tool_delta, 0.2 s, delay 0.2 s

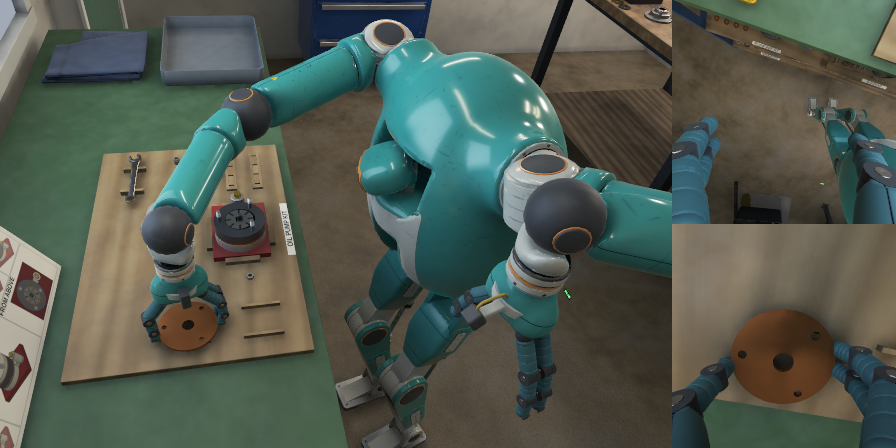R -204 792 544, 1 100 0, 90 -1 44, 96, tips 0 -58 146, 12 55 147, -12 55 147. L 238 557 358, -1 100 -1, -43 0 90, 126, tips 0 75 145, 12 -74 147, -12 -74 147. Base. Camera 822, 5 69 72, 100 -7 0

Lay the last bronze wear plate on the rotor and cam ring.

R501502483500500500485t500535497i500472499m500474499 B500500500
